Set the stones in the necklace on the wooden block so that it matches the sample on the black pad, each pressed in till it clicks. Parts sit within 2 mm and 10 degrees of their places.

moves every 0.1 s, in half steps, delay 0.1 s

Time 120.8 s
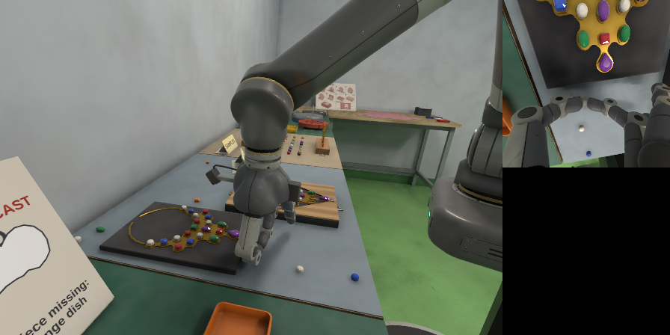C519 R506579359503600508537491593006t500482658i530614666m500511660r470613666e586455347

R518470633499484498500i500493504r500492505
R517484629500484500500r500492504
R517496620502484499500i500495503r500494503
R515502592502490499500
R508502558500494500500i500496502
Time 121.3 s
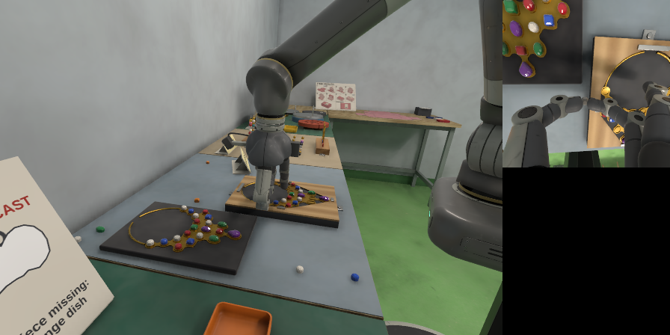C519 R511573395502600508521492597006t500482658i530604672m500511660r470601673e587449364

R504502527
R500504509
R500504500503500501500
hold
hold
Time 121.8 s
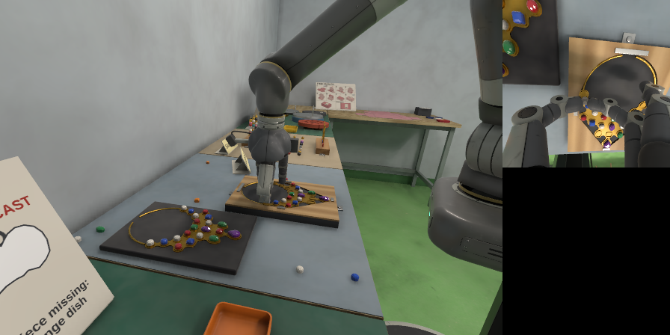C519 R512574403502600508519491598006t500482658i530600674m500511660r470600673e586449367

hold
R500508500
R498518501
R498520501
R500516500
